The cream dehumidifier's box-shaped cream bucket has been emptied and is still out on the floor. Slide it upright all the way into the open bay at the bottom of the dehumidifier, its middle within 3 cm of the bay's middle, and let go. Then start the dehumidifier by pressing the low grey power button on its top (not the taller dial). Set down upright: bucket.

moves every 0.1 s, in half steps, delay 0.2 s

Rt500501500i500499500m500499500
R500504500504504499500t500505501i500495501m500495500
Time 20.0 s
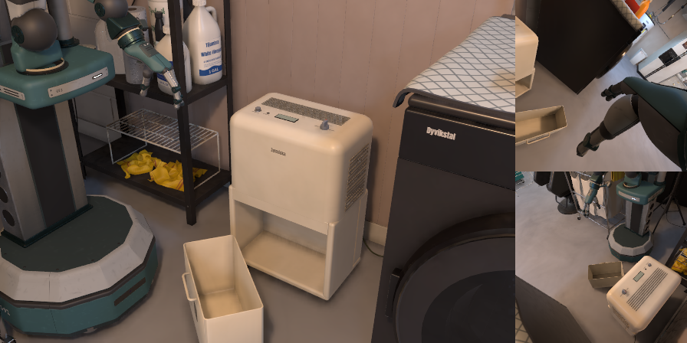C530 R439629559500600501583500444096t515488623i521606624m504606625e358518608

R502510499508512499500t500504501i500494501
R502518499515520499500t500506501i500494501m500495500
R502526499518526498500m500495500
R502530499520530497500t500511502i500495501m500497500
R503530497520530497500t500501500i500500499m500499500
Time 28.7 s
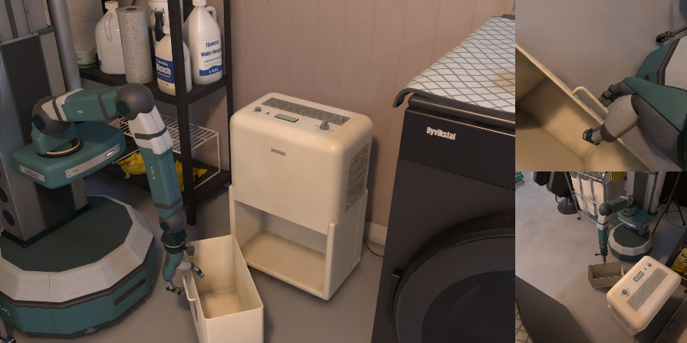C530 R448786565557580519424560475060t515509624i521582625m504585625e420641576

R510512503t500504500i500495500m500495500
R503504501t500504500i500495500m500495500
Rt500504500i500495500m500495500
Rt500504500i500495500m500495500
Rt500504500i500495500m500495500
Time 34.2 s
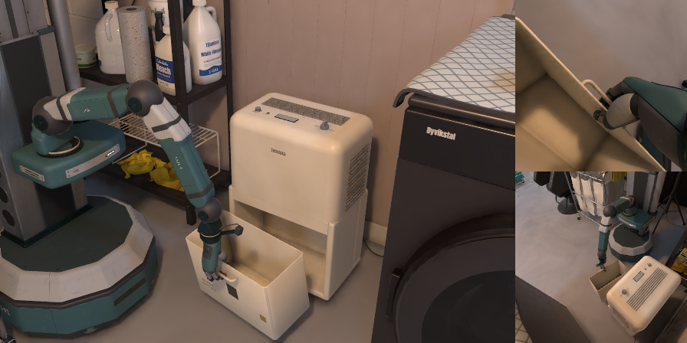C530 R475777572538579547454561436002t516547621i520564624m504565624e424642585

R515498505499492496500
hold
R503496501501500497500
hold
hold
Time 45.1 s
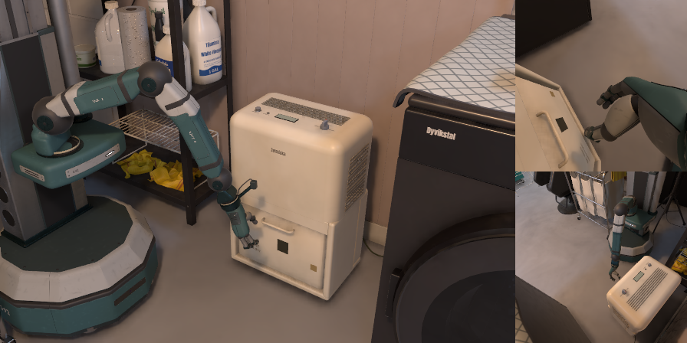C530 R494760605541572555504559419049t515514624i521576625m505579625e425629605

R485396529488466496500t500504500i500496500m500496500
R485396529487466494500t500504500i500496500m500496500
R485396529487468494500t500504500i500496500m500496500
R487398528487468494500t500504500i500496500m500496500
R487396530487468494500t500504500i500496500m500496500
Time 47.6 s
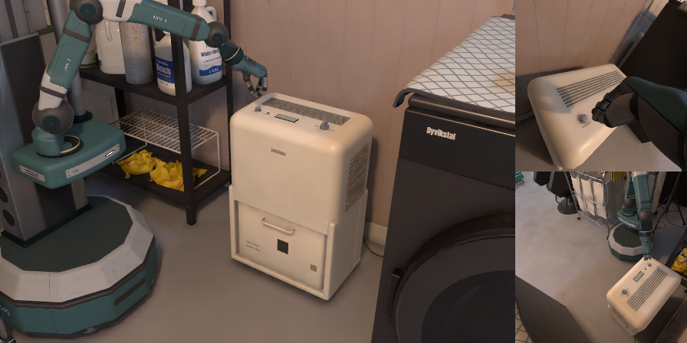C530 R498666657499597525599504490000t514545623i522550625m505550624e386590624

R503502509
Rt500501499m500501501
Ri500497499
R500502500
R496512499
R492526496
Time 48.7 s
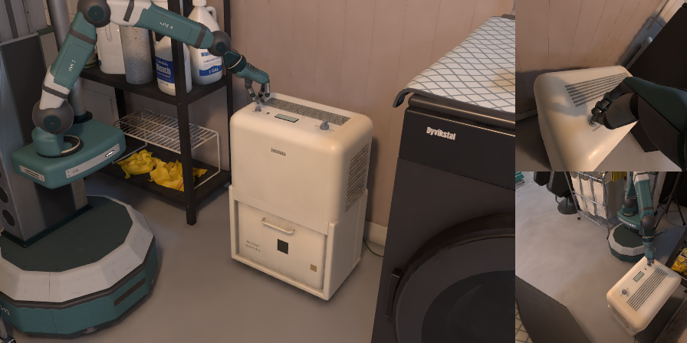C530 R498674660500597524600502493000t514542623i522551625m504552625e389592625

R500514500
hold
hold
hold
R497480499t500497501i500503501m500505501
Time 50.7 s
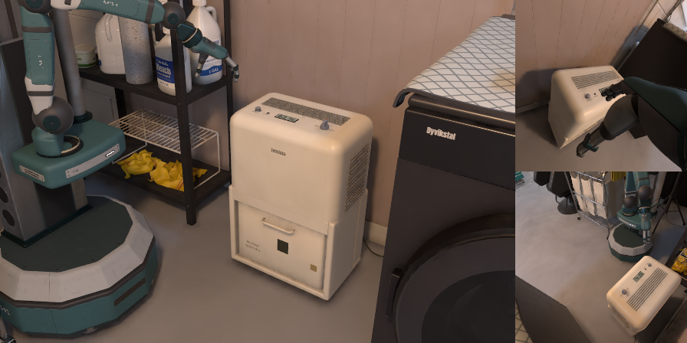C530 R466649651500597524600502493096t515487623i521606624m504606625e353581616

hold
hold
hold
hold
hold
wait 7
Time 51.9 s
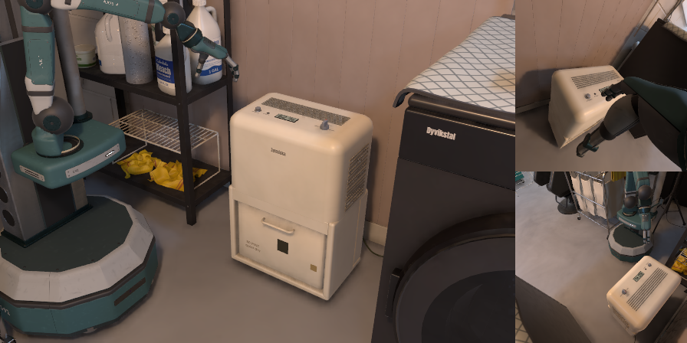C530 R467649651500597524600502493096t515487623i521606624m504606625e353581616

hold
hold
hold
hold
hold
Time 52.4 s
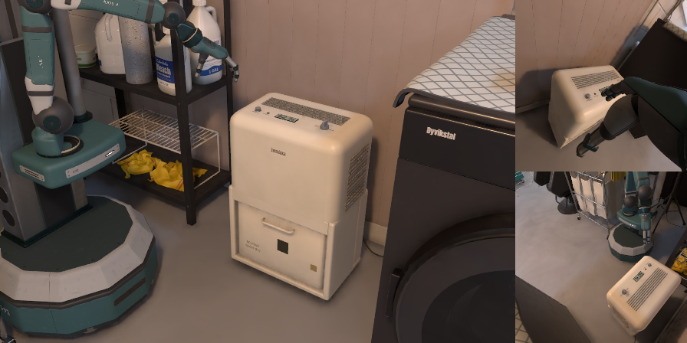C530 R467649651500597524600502493096t515487623i521606624m504606625e353581616

done
